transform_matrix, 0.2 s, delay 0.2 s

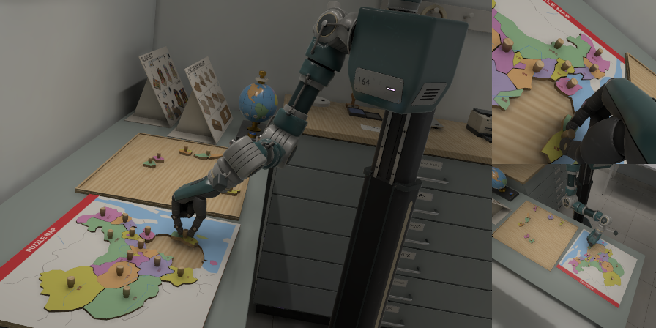R 507 -118 41, 1 -1 -100, 58 -82 1, 2, tips 15 34 124, 16 58 126, 7 45 64, -10 42 58, -22 41 52. Base. Camera 1080 677 564, -63 -70 -33, -76 63 14
matrix: 0.816 0.578 0.006 0.507 0.578 -0.816 -0.008 -0.118 0.001 0.010 -1.000 0.041; gripper: 0.002; thumb: 0.015 0.034 0.124; index: 0.016 0.058 0.126; middle: 0.007 0.045 0.064; ring: -0.010 0.042 0.058; little: -0.022 0.041 0.052
base: 0.000 0.000 0.000

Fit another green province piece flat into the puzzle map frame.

matrix: 0.816 0.578 0.006 0.505 0.578 -0.816 -0.007 -0.120 0.001 0.010 -1.000 0.035; gripper: 0.000; thumb: 0.016 0.042 0.122; index: 0.017 0.049 0.124; ring: -0.010 0.041 0.058; little: -0.021 0.042 0.052
